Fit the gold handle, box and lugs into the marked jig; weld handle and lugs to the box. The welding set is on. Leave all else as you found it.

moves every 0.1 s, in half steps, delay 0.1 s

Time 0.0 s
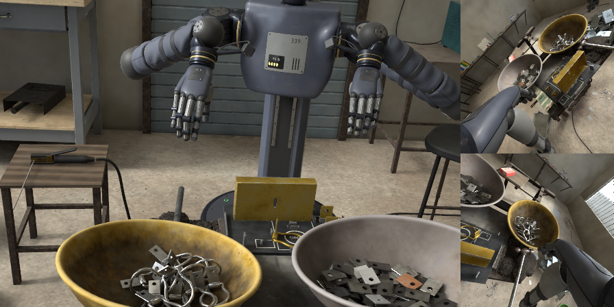C524 R486611530500600500477500403096t515488623i521606624m504606625r487607622l472604602e440597606 L582612553500600500523500597096t515512623i521394624m504394625r488393622l472396602e657604581

hold
B505500505
B517500517
B529501530
R502506491 B533501534
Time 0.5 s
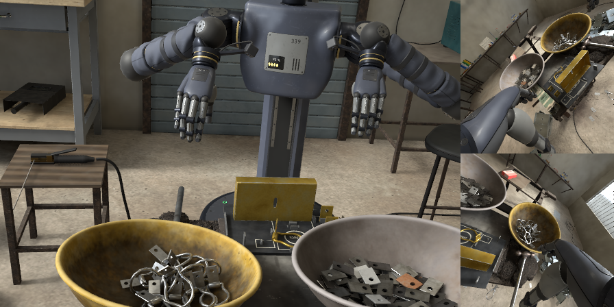C524 R490610525500600499480499402096t515488623i521606624m504606625r487607622l472604602e440597601 L584611550500600500520500598096t515512623i521394624m504394625r488393622l472396602e658604580

B524501524
R501496504
R495492511
hold
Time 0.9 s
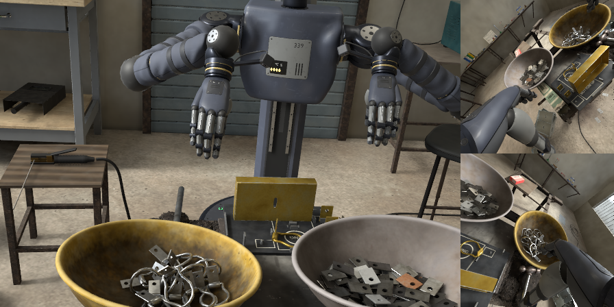C524 R497612512500600501485501401096t515488623i521606624m504606625r487607622l472604602e444597583 L590612543500600500515500599096t515512623i521394624m504394625r488393622l472396602e663604578

hold
hold
hold
hold
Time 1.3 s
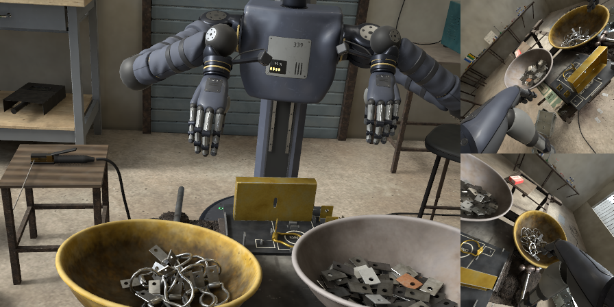C524 R496611512500600500485500401096t515488623i521606624m504606625r487607622l472604602e443597584 L590612543500600500515500599096t515512623i521394624m504394625r488393622l472396602e662604578

hold
Li499500500m500513500r500505501
Li497500500m500539491r500528499l501515506
Li495500500m501555468r501560477l505546502
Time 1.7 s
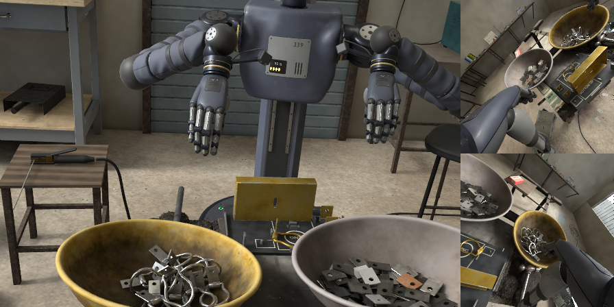C524 R496611513500600500485500401096t515488623i521606624m504606625r487607622l472604602e443597584 L590612544500600500515500599096t515512623i520394624m504403625r488397622l472396603e662604578

Lm502544454r502557452l507562477
Li497500500m502520462r505530449l506544454
Lm501505481l504515459
Lr500500490l501501482
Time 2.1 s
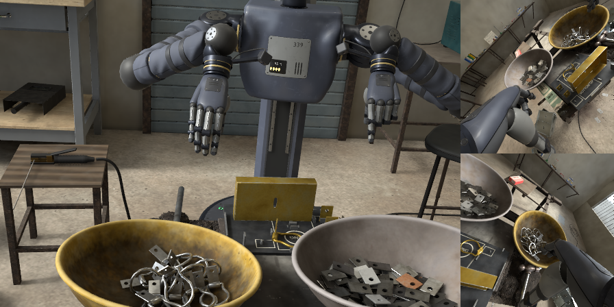C524 R496611513500600500485500401096t515488623i521606624m504606625r487607622l472604602e443597584 L590612544500600500515500599072t515512623i515395624m506456578r490460572l478462571e662604578

Ll501500497
R502502502500498500500t500506501i500494501m500493500r500493500l500495503 Lt500494501i500511501r500500499l500500497
R510504503502492502500t500512501i500488501m500488500r500488500l500491505 Lt500488501i500516501l500499497
R519508508503484506500t500512501i500486501m500488500r500488500l501491504 Lt500487501i500514501
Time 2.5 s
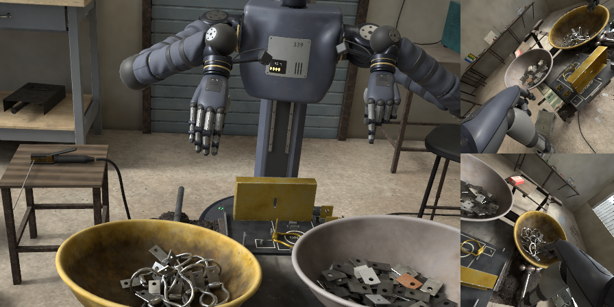C524 R497611513500600500486500401094t515492624i521601625m504602625r488602622l472601604e443597584 L590612544500600500515500599064t515508624i515403625m506456575r490460567l479461561e662604578

R532514513503476508500t500512500i500489500m500488500r500488500l501490504 Lt500487500i500513500
R542518515505466509500t500503500i500499500m500499500r500494500l500495502 Lt500487500i500513500
R553522520507456511500t500515500i500494500m500496500r500495500l500495502 Lt500487500i500512500
R557524524506450515500t500502500i500501500m500499500 Lt500488500i500512500
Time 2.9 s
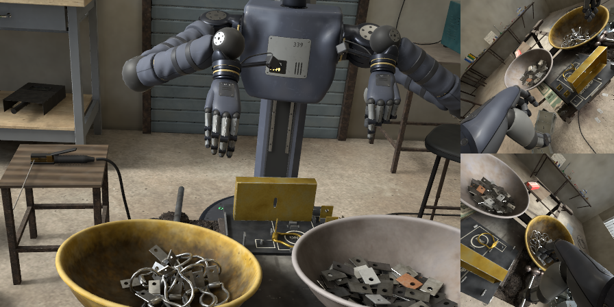C524 R504615516493600503507503400072t515504624i521590626m504591625r488589622l472591609e445598583 L589612544500600500515500599038t515491624i515421625m506456575r490460566l479461560e662604578

R559526525506446515500t501514500i500493500m500495500 Lt500490500i500512500
R557522524506444515500t500497500i500500499m500498500 Lt500491500i500505500
R551520524504444516500i500499500m500497500 Lt500491500i500505500
R547518523502444516500i500501500l500501500 Lt500499499i500504499
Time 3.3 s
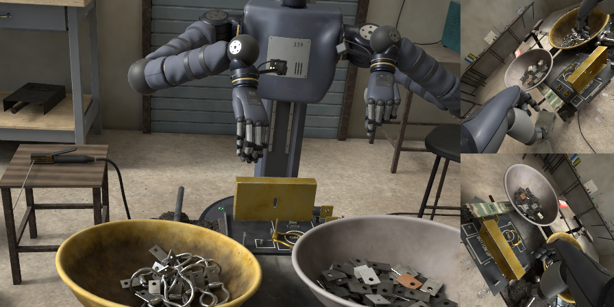C524 R516620521480598501545511411060t515512625i521586625m504587625r488587622l473588609e449599580 L590612544500600500515500599019t515478624i515432625m506457575r490460566l479461560e662604578

R541516524502444516500m500499500 Lt501490497i502516496m500500498r500500498l500500498
R537512522502444514500 Lt500496500i500501500m500500499r500500499l501500500
R533512520500444514500l500502499 Lt501489498i501508498m500500499r500500499l500500499
R528510519500444514500 Lt499504502i499493502m500500501r500500501l500500501
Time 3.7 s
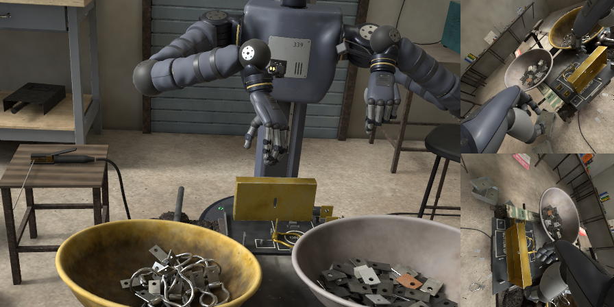C524 R525623526469595490579519441063t515508625i521586625m504586625r488587622l473588609e453598578 L590612544500600500515500599006t516469623i516440624m506457573r490460565l479461559e662604578

R524508517500444516500e507490493 Lt499503501
R520506516500444516500l499503499e505486493
R516504514500444514500
R514504515500444514500
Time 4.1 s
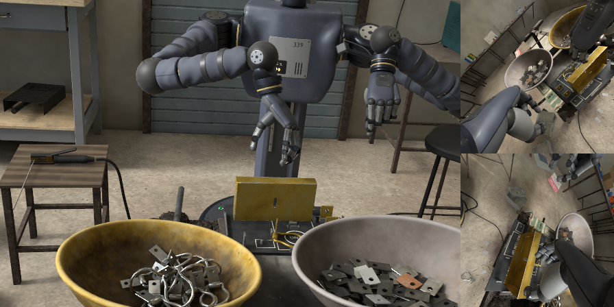C524 R529625528465591477592528473063t515508625i521586625m504586625r488587622l473587610e455597576 L590612544500600500515500599011t515472624i516435625m506457574r490460566l478461560e662604578

R512502513500444514500
R507502511500444514500
R505502507500444514500l499503499
R505500506500444514500
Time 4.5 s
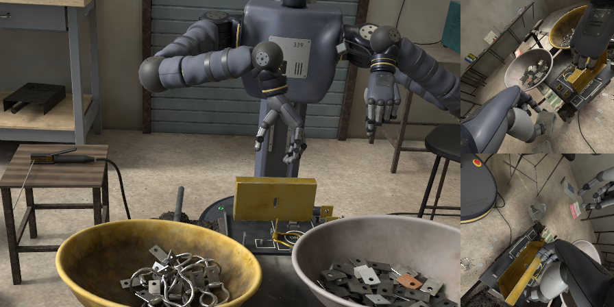C524 R531625531469587461590539517063t515508625i521586625m504586625r488587622l473588610e457595575 L590612544500600500515500599012t515472624i515435625m506457574r490460566l478461560e662604578

R504500504502442514500
R506500499502442516500
R506498497504444516500
R507498495504444514500
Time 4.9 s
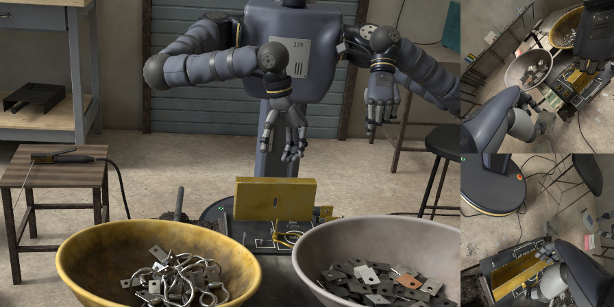C524 R533625530477585452574547549063t515508625i521586625m504586625r488587622l473588610e460593573 L589612544500600500515500599012t515472624i515435625m506457574r490460566l478461560e662604578

R509498491506444513500
R513500488508444515500
R516498484510444515500e540460483
R518498482510446513500e544454483
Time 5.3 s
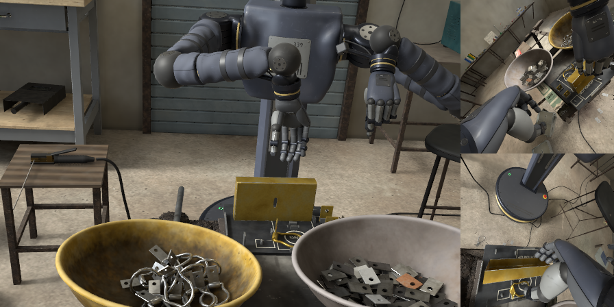C524 R535625528489586449542550576063t515508625i521586625m504586625r488587622l473588610e467590570 L589612544500600500515500599012t515472624i515435625m506457574r490460566l478461560e662604578

R520500482512448513500e553458484
R522506483513452511500e555466486
R521512486511460509500e549480488
R515518492509470507500e538496494
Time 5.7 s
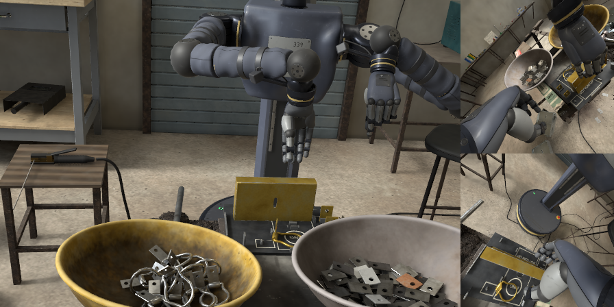C524 R540626525500589455507545589063t515508625i521586625m504586625r488587622l473588610e478581567 L590612544500600500515500599012t515472624i515435625m506457574r490460566l478461560e662604578

R510520499506480503500
R506520501504488502500
R502520504
R500514504
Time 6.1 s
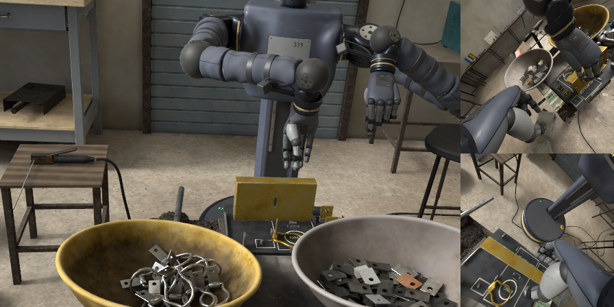C524 R543630524503591460493541591063t515508625i521586625m504586625r488587622l473588610e484581566 L590612544500600500515500599012t515472624i515435625m506457574r490460566l478461560e662604578

hold
R500502502
hold
hold
R500506498
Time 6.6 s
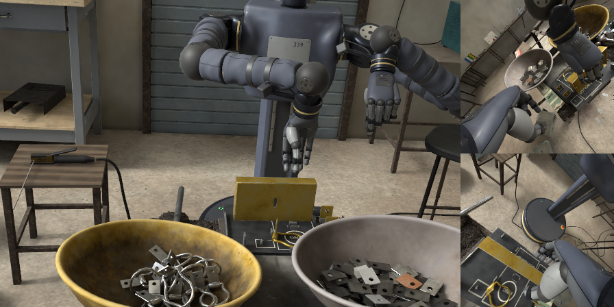C524 R543631525503591459493541591063t515508625i521586625m504586625r488587622l473588610e483582566 L590612544500600500515500599012t515472624i515435625m506457574r490460566l478461560e662604578

R501514494
R503526490
R502532486
R502532486
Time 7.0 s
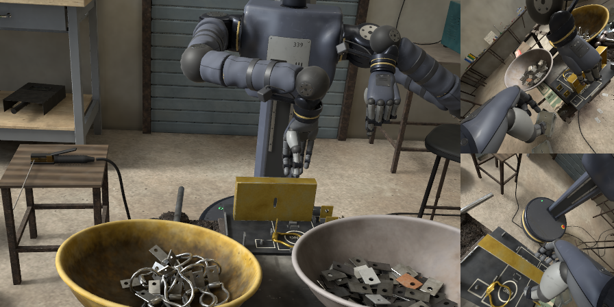C524 R543634524503591459493541591063t515508625i521586625m504586625r488587622l473588610e484584566 L590612544500600500515500599012t515472624i515435625m506457574r490460566l478461560e662604578

R501528490
R501520492
R499512494
R500506498
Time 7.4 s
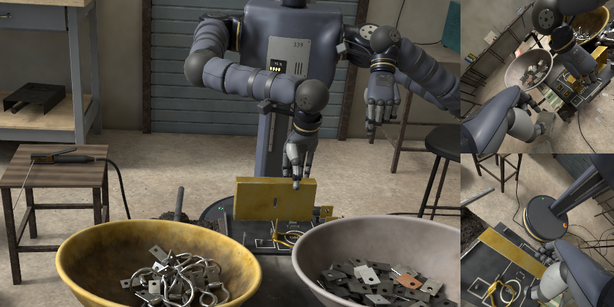C524 R543640521503591459493541591063t515508625i521586625m504586625r488587622l473588610e486587566 L590612544500600500515500599012t515472624i515435625m506457574r490460566l478461560e662604578

hold
R500500500
hold
Rt500503500i500496500m500496500r500496500l500499500
Rt500504500i500495500m500495500r500495500l500498500
Ri500495500m500495500r500495500l500499499
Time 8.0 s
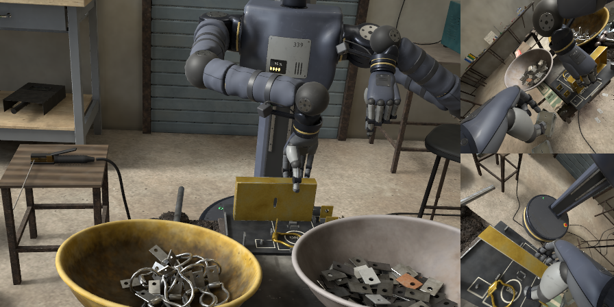C524 R543641521503591459493541591060t515509625i521584625m504584625r488585622l473585610e487587566 L590612544500600500515500599012t515472624i515435625m506457574r490460566l478461560e662604578

Rt500504500i500495500m500495500r500495500l499502499
Rt500504500i500495500m500495500r500495500l499503498
Rt500504500i500495500m500495500r500495500l499503498
Rt500504500i500495500m500495500r500495500l499508498
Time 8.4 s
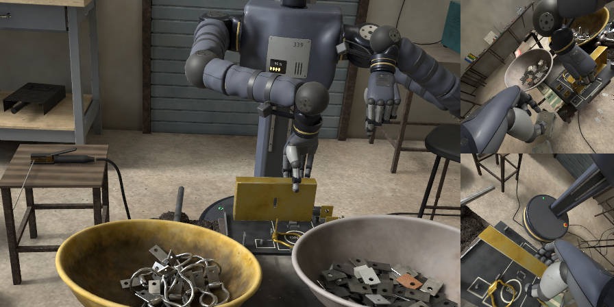C524 R543641521503591459493541591050t515513625i521578626m504578625r488579622l473583611e487587566 L590612544500600500515500599012t515472624i515435625m506457574r490460566l478461560e662604578

Rt500504500i500495500m500495500r500495500
Rt500504500i500495500m500495500r500495500
Rt500505500i500495500m500495500r500495500
Rt500505500i500494500m500495500r500495500
